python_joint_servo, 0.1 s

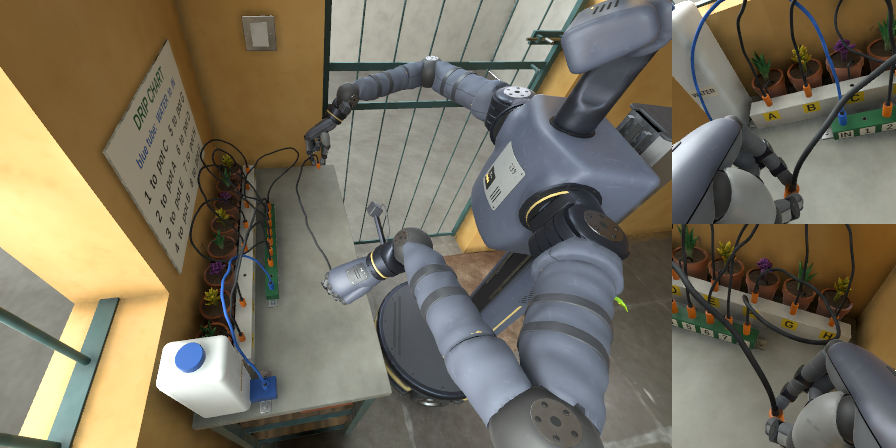R joints 82 59 -88 97 87 -46 35, 582 -211 141, -14 37 -92, 98 20 -7, 2, tips 15 35 124, 16 58 126, 7 45 62, -10 43 56, -22 42 51. L joints 100 65 -115 139 38 -77 124, 460 235 141, 20 -24 -95, -82 -57 -2, 2, tips 16 -35 123, 16 -59 125, 6 -45 62, -10 -43 56, -22 -42 50. Torso joints 656. Base. Camera 445 585 751, 5 -66 -75, -99 -14 6
right.servo_j([1.424, 1.022, -1.539, 1.699, 1.514, -0.804, 0.608])
right.gripper.move(0.002)
right.move_thumb(0.015, 0.035, 0.124)
right.move_index(0.016, 0.058, 0.126)
right.move_middle(0.007, 0.045, 0.062)
right.move_ring(-0.010, 0.043, 0.056)
right.move_little(-0.022, 0.042, 0.051)
left.servo_j([1.747, 1.140, -2.007, 2.418, 0.659, -1.351, 2.166])
left.gripper.move(0.002)
left.move_thumb(0.016, -0.035, 0.123)
left.move_index(0.016, -0.059, 0.125)
left.move_middle(0.006, -0.045, 0.062)
left.move_ring(-0.010, -0.043, 0.056)
left.move_little(-0.022, -0.042, 0.050)
torso.move(0.656)
base.move(0.000, 0.000, 0.000)

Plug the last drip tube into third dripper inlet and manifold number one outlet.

right.servo_j([1.398, 1.004, -1.483, 1.672, 1.692, -0.801, 0.563])
right.gripper.move(0.000)
right.move_thumb(0.017, 0.048, 0.120)
right.move_index(0.018, 0.044, 0.121)
right.move_ring(-0.011, 0.043, 0.056)
right.move_little(-0.021, 0.041, 0.051)
left.servo_j([1.752, 1.120, -1.949, 2.381, 0.695, -1.282, 2.257])
left.gripper.move(0.000)
left.move_thumb(0.017, -0.047, 0.120)
left.move_index(0.018, -0.047, 0.121)
left.move_middle(0.006, -0.045, 0.063)
left.move_ring(-0.010, -0.044, 0.056)
left.move_little(-0.021, -0.041, 0.051)
